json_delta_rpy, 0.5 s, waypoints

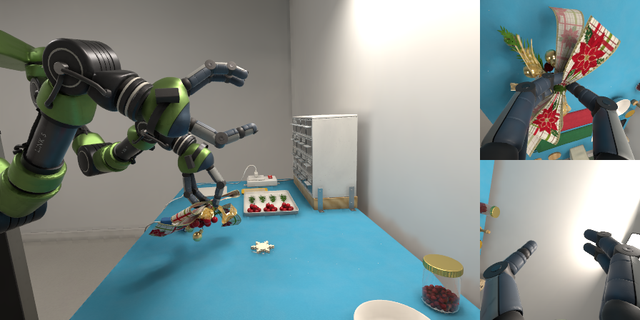R 804 -358 384, 95 32 2, -14 36 92, 72, tips 0 -45 146, 12 44 146, -12 44 146. L 706 -161 152, 22 -2 -97, 96 -17 22, 5, tips 0 16 145, 12 1 144, -12 -13 147. Camera 808 -790 364, -3 99 -17, 100 2 -6

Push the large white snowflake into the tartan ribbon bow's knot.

{"right": {"position": {"x": -9.7, "y": 16.0, "z": -20.3}, "rotation": {"roll": -21.4, "pitch": 2.8, "yaw": 10.5}, "thumb": {"thumb_x": 0.0, "thumb_y": -0.3, "thumb_z": 0.0}, "index": {"index_x": 0.0, "index_y": 0.1, "index_z": 0.7}, "middle": {"middle_x": 0.0, "middle_y": 0.0, "middle_z": 0.7}}, "left": {"position": {"x": -66.9, "y": -47.1, "z": -15.3}, "rotation": {"roll": 7.3, "pitch": 3.8, "yaw": -9.6}, "grip": 0.00, "thumb": {"thumb_x": 0.0, "thumb_y": -15.4, "thumb_z": -6.1}, "index": {"index_x": 0.0, "index_y": 6.8, "index_z": -3.4}, "middle": {"middle_x": 0.0, "middle_y": 14.3, "middle_z": -5.6}}}
